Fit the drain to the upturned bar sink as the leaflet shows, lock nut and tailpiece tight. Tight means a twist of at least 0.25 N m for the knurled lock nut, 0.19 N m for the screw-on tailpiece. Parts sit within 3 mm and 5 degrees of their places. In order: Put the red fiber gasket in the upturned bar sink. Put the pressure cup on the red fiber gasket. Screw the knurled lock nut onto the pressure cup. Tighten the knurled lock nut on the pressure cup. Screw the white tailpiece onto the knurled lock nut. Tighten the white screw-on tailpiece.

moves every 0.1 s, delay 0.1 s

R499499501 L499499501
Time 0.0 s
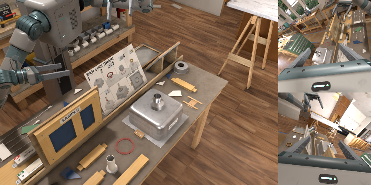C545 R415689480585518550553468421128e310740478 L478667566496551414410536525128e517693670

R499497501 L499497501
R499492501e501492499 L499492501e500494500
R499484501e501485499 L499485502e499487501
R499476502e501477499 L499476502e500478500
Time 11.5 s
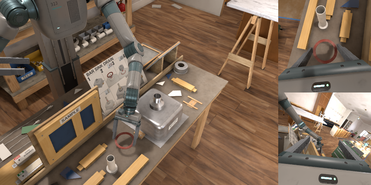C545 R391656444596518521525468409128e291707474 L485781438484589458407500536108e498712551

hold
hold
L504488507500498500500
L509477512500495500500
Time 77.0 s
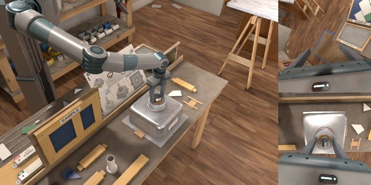C545 R531752490500600500576500565069e456659458 L485711698549582530497536407128e392641737

R499499499500500500460
R499499499500500500490
R499499499500504500490
R499499499500522500490
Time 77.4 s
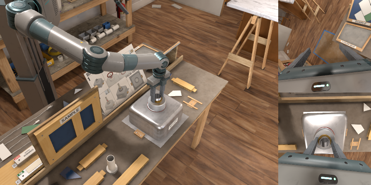C545 R531752490500600500576500565057e456659458 L485711698549582530497536407128e392641737

R499499499500543500500
R499499499500558500500
R499499499500565500500e502501504
R498499499500567500500
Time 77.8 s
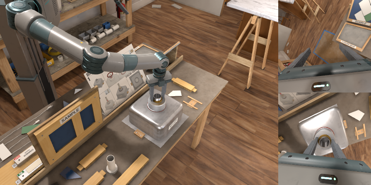C545 R531752490500600500597500523057e456659458 L485711698549582530497536407128e392641737

R498499499500568500500
R498499499500568500500
R498499499500569500500
R498499499500569500500
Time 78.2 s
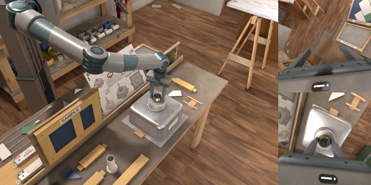C545 R532752490500600500586500448057e456659458 L485711698549582530497536407128e392641737

R498499499500569500500
R498499500500568500500
R497499500500568500500e502500503
R497499500499568500500
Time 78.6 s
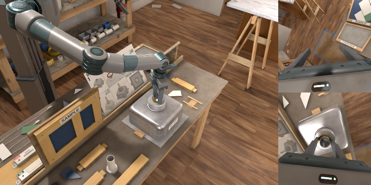C545 R532752490500600500515500401057e456660458 L485711698549582530497536407128e392641737

R497499500499569500500
R497499500499569500500
R497499500500568500500
R497499500500568500500
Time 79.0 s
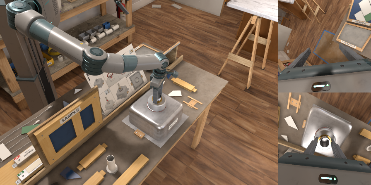C545 R532752490500600500449500414057e456660457 L485711698549582530497536407128e392641737

R497499501500568500500
R497499501500569500500
R498499501500567500500
R498499501501558500500
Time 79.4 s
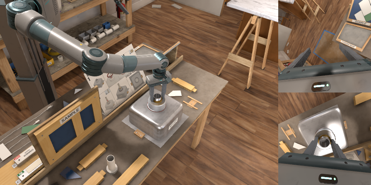C545 R531752490500600500403500475057e456661457 L485711698549582530497536407128e392641737

R498499501501545500500
R498499499500529500500
R498499499500515500500
hold
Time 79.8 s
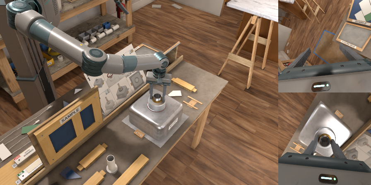C545 R532752491500600500402500521057e455662458 L485711698549582530497536407128e392641737

hold
hold
hold
R498499498500502500527
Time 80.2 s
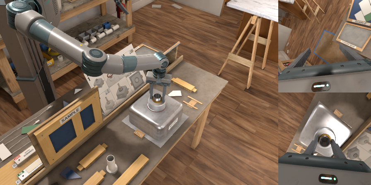C545 R532752491500600500403500524057e455662457 L485711698549582530497536407128e392641737

hold
hold
hold
R499494499
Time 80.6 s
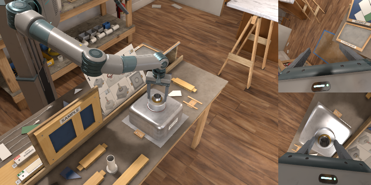C545 R531752490500600500403500525084e455662457 L485711698549582530497536407128e392641737

R498485499
R496475496500498500500
R492467490500494500500
R487464481500490500500e491478478
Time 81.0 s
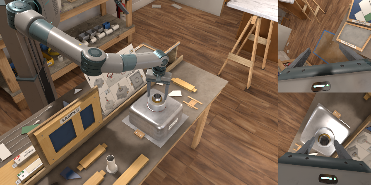C545 R531747490500600500403500525084e455660456 L485711698549582530497536407128e392641737

R481463472500485500500
R474465462500479501500
R469470454500474501500
R464476448500471501500
